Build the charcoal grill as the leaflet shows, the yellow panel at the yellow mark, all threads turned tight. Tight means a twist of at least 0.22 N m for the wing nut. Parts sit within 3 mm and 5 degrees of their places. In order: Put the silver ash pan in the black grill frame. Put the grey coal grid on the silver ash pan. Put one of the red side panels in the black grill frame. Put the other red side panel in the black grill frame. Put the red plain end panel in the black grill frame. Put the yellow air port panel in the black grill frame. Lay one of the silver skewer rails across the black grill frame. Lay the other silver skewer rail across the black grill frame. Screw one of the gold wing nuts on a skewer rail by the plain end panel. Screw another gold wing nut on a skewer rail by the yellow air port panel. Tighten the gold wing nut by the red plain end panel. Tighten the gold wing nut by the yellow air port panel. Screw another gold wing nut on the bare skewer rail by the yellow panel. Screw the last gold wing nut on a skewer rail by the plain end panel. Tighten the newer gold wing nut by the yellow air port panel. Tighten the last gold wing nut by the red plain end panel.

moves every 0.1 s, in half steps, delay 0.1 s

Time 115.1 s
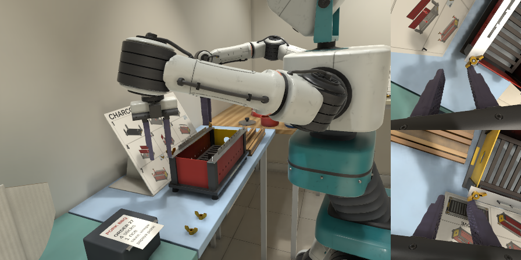C516 R507572522500600499472499404042e581501535 L466572436501600500597499523041e479502362

R544500486 L492498544
R533502471 L509498542
R513500463500500500500 L525500530
R494500459 L537502513e503488507
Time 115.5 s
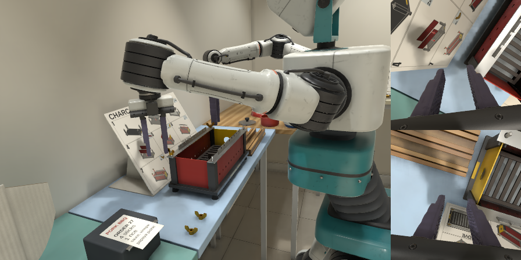C516 R516572519500600500471500404041e588499539 L464572445500600499597500523041e478502371

R477498466 L539500495
R464498484 L532500474
R455500503 L518500458
R451500514 L510502451
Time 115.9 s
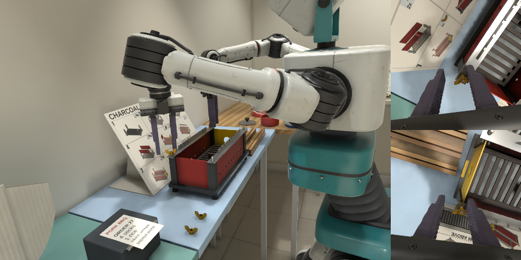C516 R512572514501600500471500404041e583499536 L471572444499600500597501523041e478500369

R465500525 L495500456
R488500536 L475500470
R508500540 L464500488
R524500533 L460500508
